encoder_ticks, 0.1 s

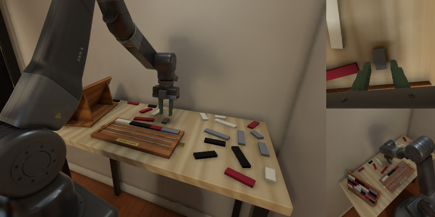R joints -5 40 82 0 58 -2, 582 -24 48, -1 0 -100, 11 -99 0, 35. Torso joints 408. Base. Camera -20 -363 342, 80 47 -37, 51 -86 0
1996,2508,2982,2048,2705,2029,35,408,0,0,2048

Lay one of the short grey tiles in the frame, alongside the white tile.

1996,2510,2988,2049,2693,1997,35,408,0,0,2048
